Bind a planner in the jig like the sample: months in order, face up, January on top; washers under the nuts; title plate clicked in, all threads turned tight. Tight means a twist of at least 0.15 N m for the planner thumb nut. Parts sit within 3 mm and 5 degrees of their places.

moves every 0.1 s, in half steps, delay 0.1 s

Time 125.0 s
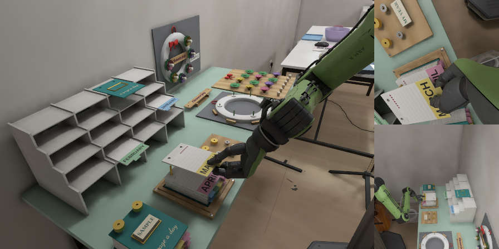C532 R512604365404528508529596505000t515542623i524554625m506553625r490543556e591576413

R500518500501500497500
R501516502499500498500
R500512500
hold
hold
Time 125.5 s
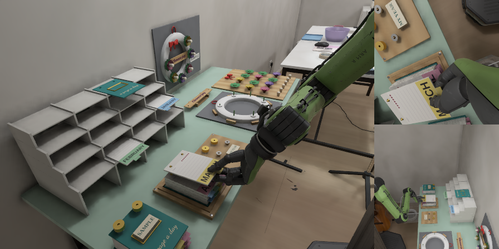C532 R512608365405530508531595505000t515542623i524554625m506553625r490543556e592577413

hold
Rt505538477i495478489m498480487
Rt501510497i499495498m499495498
Rt500499500i500501500m500501500
Rt500498500i500502500m500502500
Rt500498499i500504500m501503500
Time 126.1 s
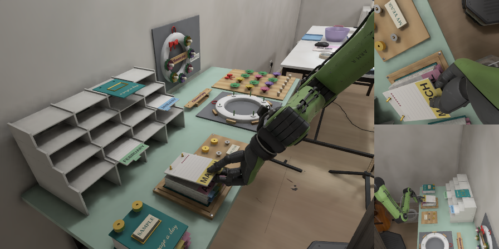C532 R512608365405530508531595505001t515539624i524556626m506554626r490543556e592577412

Rt500495499i500505500m500505500r500499501
Rt500492500i500508500m500509500r500498505
Rt500494501i500506500m500506500r500499505
Rr500499505
Rr500499505
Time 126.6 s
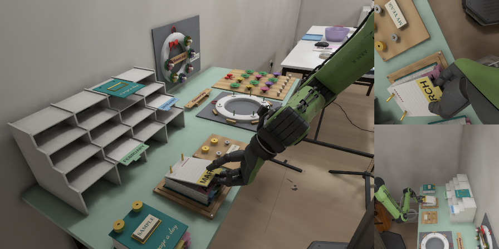C532 R512608365405530508531595505017t515531624i524564626m506562625r490542560e592577413

R505502497499500498500r500499505
R519506489498498497500
R533508481496498493500
R542506477494496492500i500498500
R541494475496496493500
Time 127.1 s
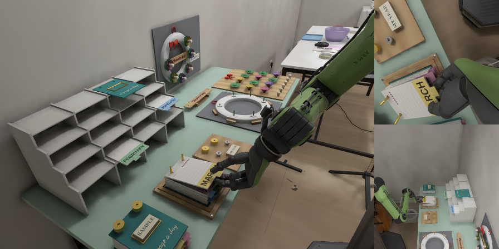C532 R517610362406534506534594503017t515531624i524565626m507562625r490541566e597579410

R524452486499500498500
R493422493502510503500i500498500r500499500
R436432494499532503500i500499500
R391452491494554502500
R374458483488564496500
